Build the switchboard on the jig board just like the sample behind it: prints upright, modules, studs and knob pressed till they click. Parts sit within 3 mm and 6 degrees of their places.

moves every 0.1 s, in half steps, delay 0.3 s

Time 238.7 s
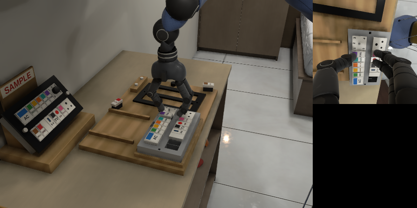C532 R511643475507600497594492466046t500465676i515534678m485534678e574528559

R500514497
R499520499
R500528500t500498501
R500534500t500495502
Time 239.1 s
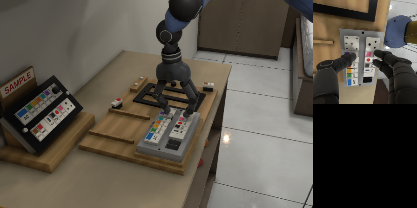C532 R515644474511599496593488466047t500465676i515535678m485534678e573529559

R500534500t500492503
R501536499t500490504
Rt500487505e489518497
R506528497t500484506
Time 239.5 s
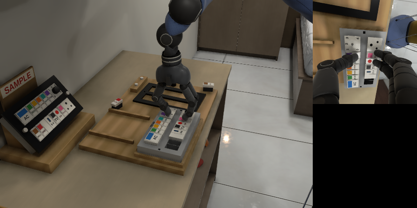C532 R514646474509600497593490466041t500471673i515535678m485534678e573530560

R509516497t500482507
R509506497t500481507
R506502497t500481506
R504502499t500481505
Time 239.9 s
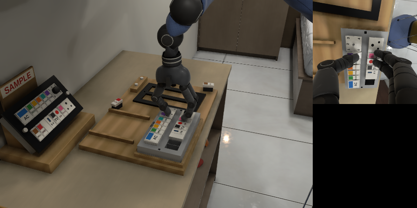C532 R513646474507600497593492465039t500473672i515535678m485534678e573530559

Rt500481504
hold
Rt500483503
Rt500483502
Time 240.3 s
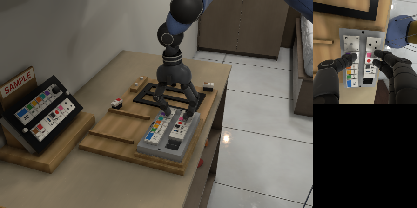C532 R515645474509599497593490466045t500467677i515535678m485534678e574529559

hold
R497504500
R497500500t500484501
R500504500t500488501
R500510500t500492500
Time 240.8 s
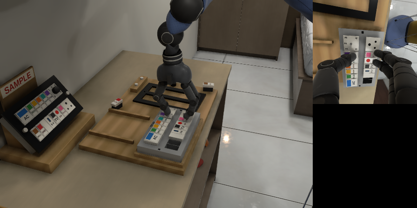C532 R515644474510599496593490466048t500463678i515535678m485534678e574529559

R500520500t500495500
R500532500t500497500
R500538500t500499501
R500540500t500500501
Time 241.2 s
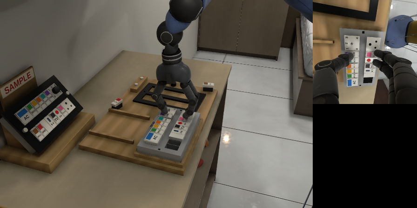C532 R514644474510599496593490466055t500456678i515535678m485534678e574529559

R503538500t500498502
Rt500498502
R507528499t500498503
R509518497
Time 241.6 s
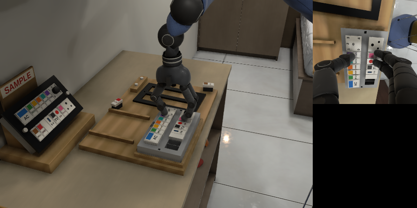C532 R513646474506600497594493465050t500461675i515535678m485534678e573530560

R509510497t500498503
R510502496t500499503
R509500497t500500502
R507502499t500502501
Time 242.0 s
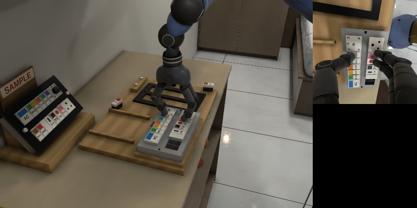C532 R513646474507600497594493465050t500461677i515535678m485534678e573530560

Rt500503500
R506504497t500505499
hold
Rt500505499
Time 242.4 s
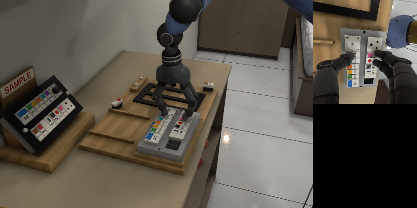C532 R514645474509600497593490466052t500459679i515535678m485534678e573530560

R504500499500498497500t500508499i500496500m500496500
R507486504500494497500i500495500e506490500
R510472513499488499500t500507499i500495500m500496500e517480506
R521474536499472501500t500505499i500495500m500496500
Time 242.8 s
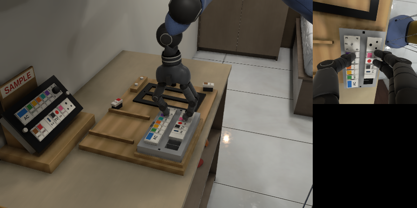C532 R514645474510599496594489466046t500465677i515534678m485534678e573530560

R533484560497456500500t500503500i500495500m500496500
R541492580497442500500m500496500
R548496590497432500500t500504499m500498500e558478555
R551498593497428503500t500501500m500498500e566476556
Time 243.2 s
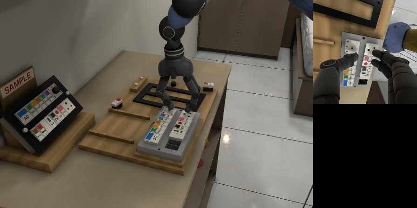C532 R519641482511599497598489487033t500472676i515528678m485528678e580525565

R551498593497428503500e567482558
R549498594497428503500e570488561
R549498594497428503500t500499500e574492562
R551496593499428504500e577496562
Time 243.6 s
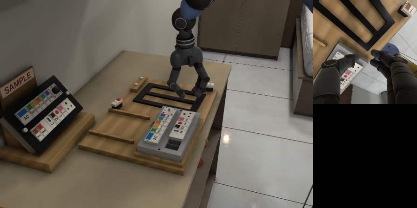C532 R528641500510600500594491533029t500474676i515526678m485526678e591521575

R551498593499428504500e582502565
R551498593499428504500e587508567
R548498590499430504500e587516567
R540500576499442504500e574530565
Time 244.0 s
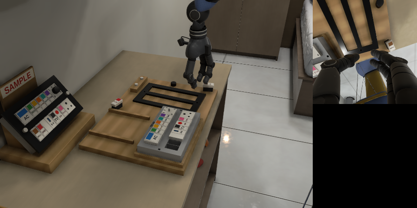C532 R540641524505600502558496582030t500473676i515526678m485525678e613519593

R530508557500454506500e553552566
R519520534500472503500e523550547
R510530513500488500500e500534523
R503526500503496500500
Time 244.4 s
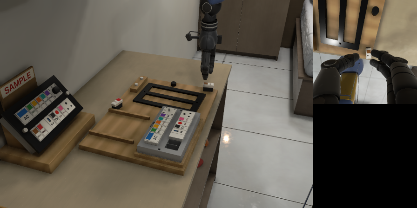C532 R549642542500600501516499599030t500473676i515526678m485525678e630526608

R503516497
hold
R501498499
hold
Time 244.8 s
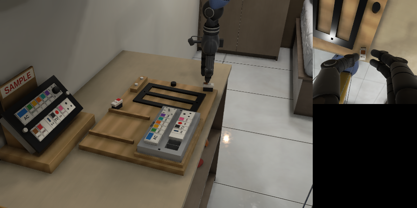C532 R550647544500600501510499599030t500473676i515526678m485525678e630530610

R500498497
hold
hold
R507502493500502500500
R510508490
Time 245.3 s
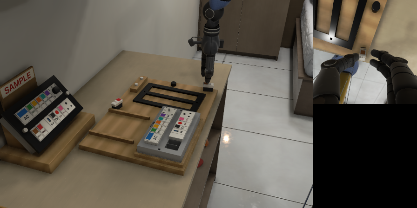C532 R550648544500600502511498599030t500473676i515526678m485525678e630530610

R509520492
R506530492t500504500i500496500m500497500
R503528494t500505500i500495500m500491500
R503520497m500495500
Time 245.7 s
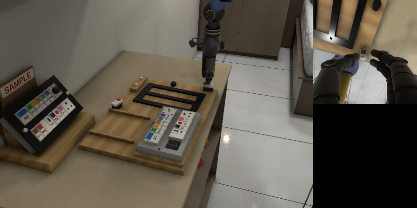C532 R551649543500600502512498599030t500473676i515526678m485525678e629531611

R503510497t500505500i500495500m500496500
R501502499t500499500i500495500m500501500
Rt500501500i500499500
Rt500503499i500499499m500498499
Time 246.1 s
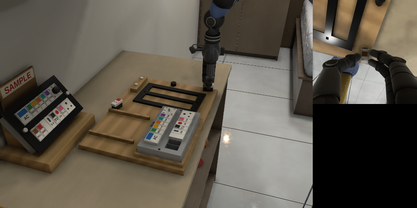C532 R551656542500600502512498599021t500477676i515521678m485520678e626534612

Rt500507498i500497499m500495499
Rt500508497i500495498m500494498
hold
Ri500494498
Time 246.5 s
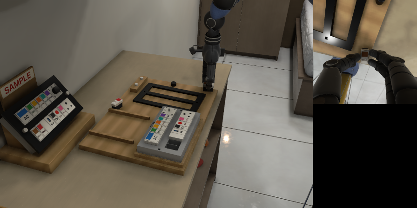C532 R551656543500600502512498599020t500478677i515520678m485520678e626534612

R501496496t500507498
R500486492500502500500
R496470482e497484489
R485446459500502500500e488464470
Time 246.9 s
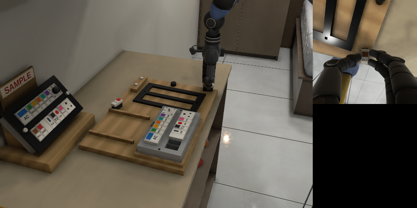C532 R551656543500600502512498599018t500479676i515520678m485519677e626534612

R474428433500504500500e473454454
R468436412500506500500e453456443
R464456402500506500500e437464435
R461480399500506500500e430476434
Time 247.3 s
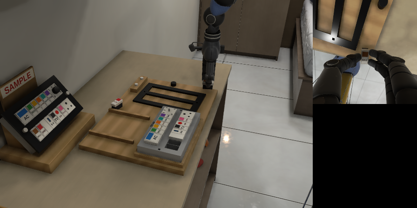C532 R550650538500600501513499599018t500479676i515520678m485519677e625529608

R461494399500506500500e428486434
R462498400500506500500e426492435
R462496400499508501500e430494434
R462498398499506501500e433496431
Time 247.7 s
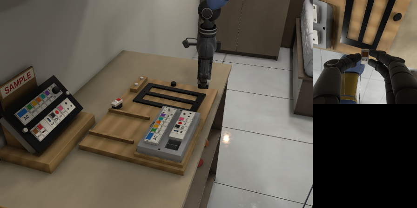C532 R540640515500600502518498598018t500479676i515520678m485519677e608519588

R462498398499506501500e436498428
R461498399499506501500e438502427
R461498399499506501500e440504427
R461498399499508501500e442506423
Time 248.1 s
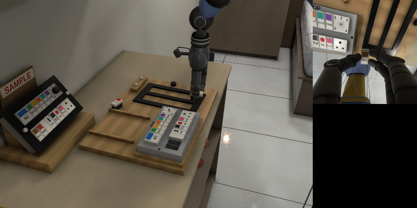C532 R532640496500600502522498597018t500479676i515520678m485519677e596517576

R461496399499508501500e446508421
R461498399499506501500e449510418
R461498399499506501500e452512416
R464496402499506501500e456512417
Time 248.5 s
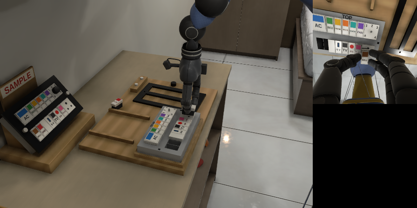C532 R522640471500600502528498596018t500479676i515520678m485519677e579517552

R466498407499506501500e460514422
R474500427499504501500
R482502450499502501500
R492508474499502501500
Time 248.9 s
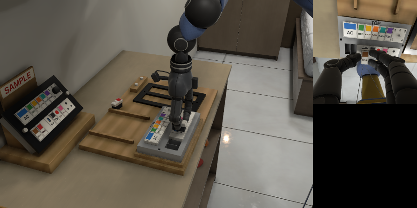C532 R514640451501600502532498595018t500479676i515520678m485519677e572518537

R499516490
R501514499
R501506499
hold
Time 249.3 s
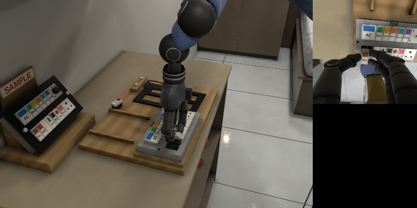C532 R510641440501600502535498594018t500479676i515520678m485519677e567520527

hold
R501498499
hold
hold
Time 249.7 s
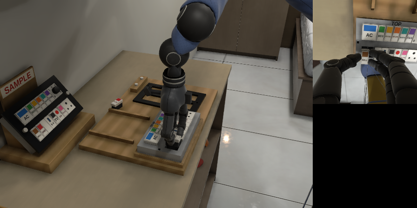C532 R510643440500600501535499594018t500479676i515520678m485519677e566522527

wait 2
R500500497503500500500t500508497i500493498m500493498
R499506496504498501500t500512496i500490497m500490497
R499512496t500512495
R501516496t500513495
R501518499
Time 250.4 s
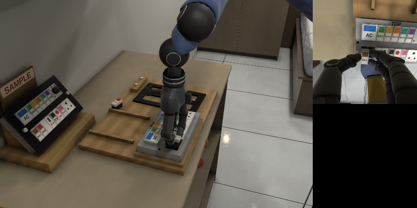C532 R510644440500600502535498594017t500479676i515520678m485519677e566522527

R501516499
R503510497
R503508497
hold
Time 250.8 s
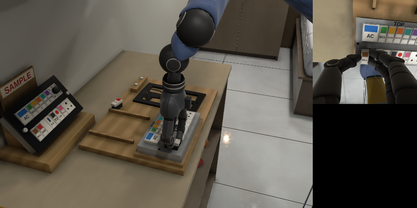C532 R509648439500600503534497594017t500480676i515519678m485519678e564524526

hold
hold
Rt500509497i500492498m500492498
R501498499t500503499i500497499m500497499
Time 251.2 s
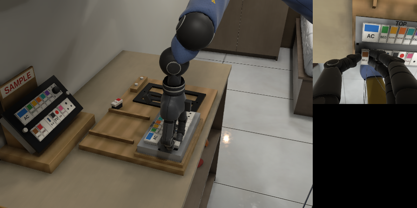C532 R509649439500600503534497594017t500480676i515519678m485519678e564524526

Rt500499500i500501500m500501500
Rt500498500i500502500m500502500
Rt500498500i500502500m500502500
hold
